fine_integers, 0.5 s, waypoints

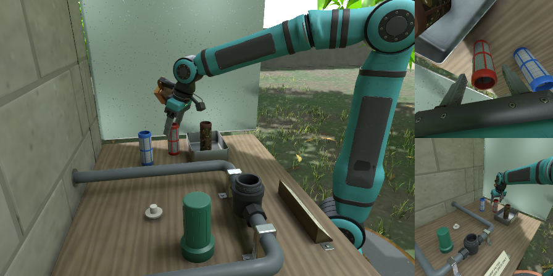R 498 -400 100, 25 -22 -94, 67 74 0, 68. Camera 718 520 452, -33 -86 -38, -93 36 0
49817,-39988,9974,10168,26319,-1730,6819

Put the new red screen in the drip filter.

49929,-40117,9346,10170,26315,-1738,3919
